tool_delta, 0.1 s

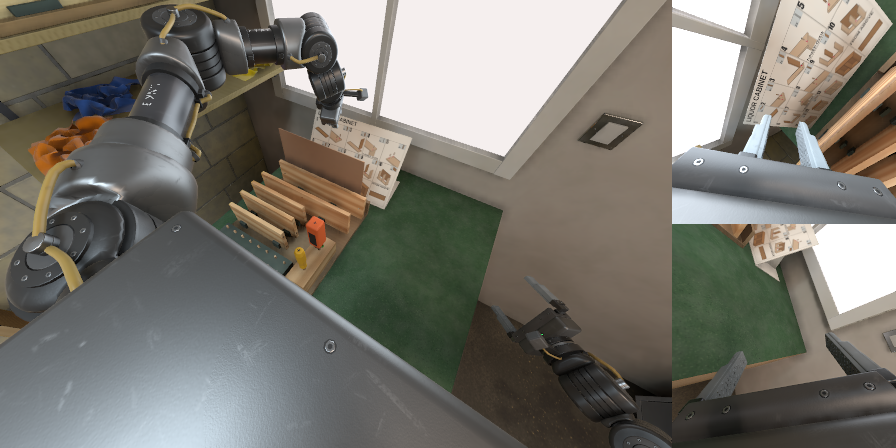R 457 581 174, -6 35 93, 31 -88 35, 110. L 1 406 701, 11 80 59, -22 60 -77, 36. Base. Head 34 55. Camera 766, 0 82 57, 100 0 0

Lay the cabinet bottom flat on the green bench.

R500500500 L475545484487493511500 B500500500
